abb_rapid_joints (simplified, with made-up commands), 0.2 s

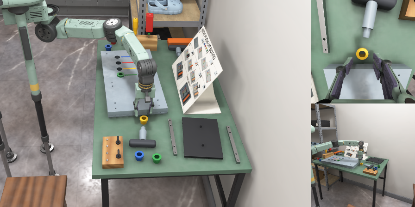R joints 30 100 96 60 77 91 12, 557 -561 71, -1 2 -100, -98 18 1, 54. Torso joints 607. Base. Camera 90 -1765 1197, 31 70 -64, 93 -35 6
MoveAbsJ [29.6,100.5,95.8,59.5,77.4,91.3,11.8], v10, fine, tool0;
g_MoveTo 54.5;
Set_torso [606.6];
Set_base [0.0,0.0,0.0];

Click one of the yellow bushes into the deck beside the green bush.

MoveAbsJ [31.1,99.9,96.2,57.4,78.2,90.5,12.4], v60, fine, tool0;
